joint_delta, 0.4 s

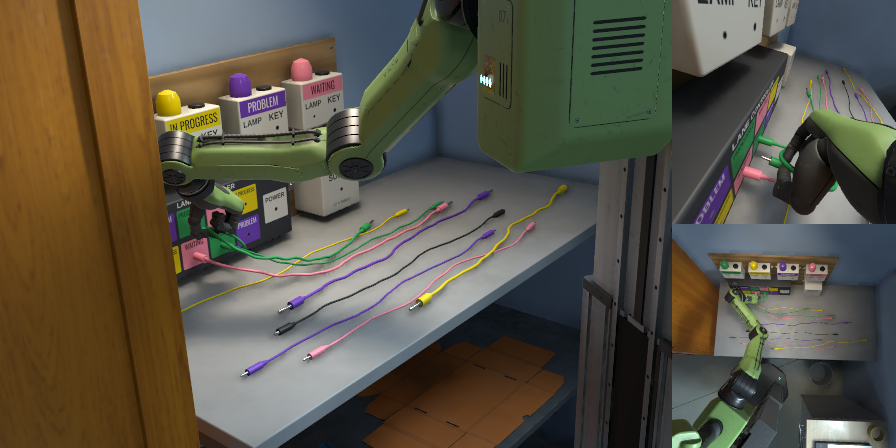R joints 21 39 67 -105 137, 420 -583 917, 21 -25 -95, -87 -49 -6, 0, tips 17 36 106, 18 56 109, 7 45 63, -10 43 56. Torso joints 808. Base. Camera 480 805 1455, -19 -91 -36, -97 23 -6

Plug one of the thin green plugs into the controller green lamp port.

R505500491505499500t500505498i501495497m500500501r500500501
